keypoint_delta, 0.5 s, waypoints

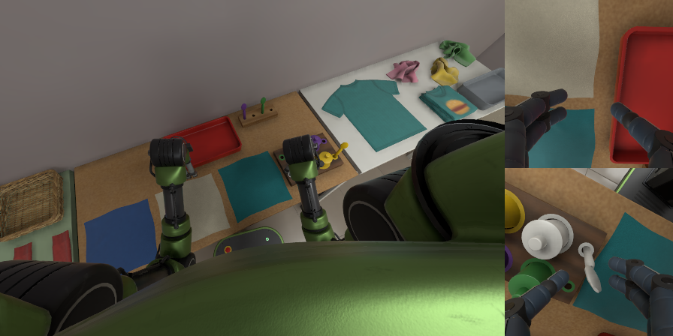R 168 670 319, 0 100 0, -58 0 -81, 45, tips 0 -32 145, 12 31 147, -12 30 147. L -238 643 304, 0 100 0, -34 0 94, 50, tips 0 34 146, 12 -33 146, -12 -33 146. Base. Camera 795, 0 91 42, 100 0 0

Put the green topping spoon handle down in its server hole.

R452451570494499500508499502t500500500i500500500m500500500 L500500500498500505501500496i500500500m500500500 B500500500
